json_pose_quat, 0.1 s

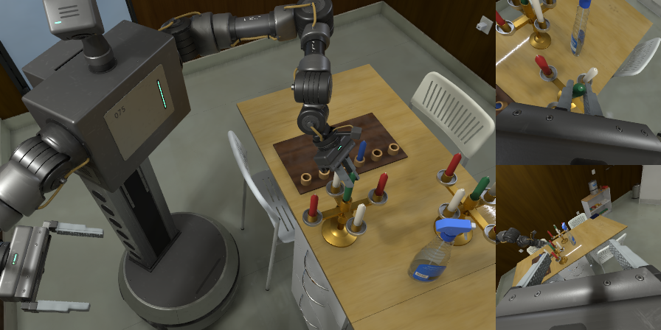R 391 -397 579, 80 52 -30, 49 -86 -16, 110. L 648 187 292, 64 -9 -77, -14 -99 0, 20. Camera 792 -488 1195, -36 51 -78, 86 51 -6
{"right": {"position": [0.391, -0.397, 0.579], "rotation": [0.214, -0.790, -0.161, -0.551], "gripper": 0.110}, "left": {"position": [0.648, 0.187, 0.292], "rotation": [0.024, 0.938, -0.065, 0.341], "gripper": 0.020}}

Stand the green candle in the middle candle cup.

{"right": {"position": [0.391, -0.398, 0.579], "rotation": [0.214, -0.790, -0.161, -0.552]}, "left": {"position": [0.649, 0.191, 0.287], "rotation": [0.024, 0.937, -0.065, 0.341], "gripper": 0.000}}
